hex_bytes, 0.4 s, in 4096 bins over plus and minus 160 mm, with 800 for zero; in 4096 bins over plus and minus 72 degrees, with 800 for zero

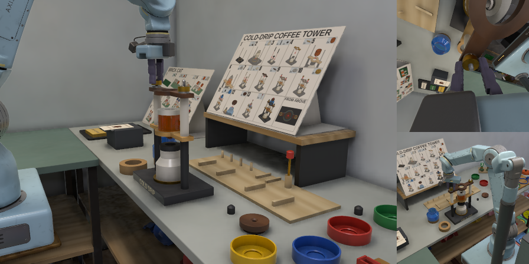R -108 63 977, 0 100 0, -40 0 -91, 27. Camera 1146, 0 21 98, 100 0 0

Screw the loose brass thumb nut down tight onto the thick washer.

8868368027FE801D3DBC3
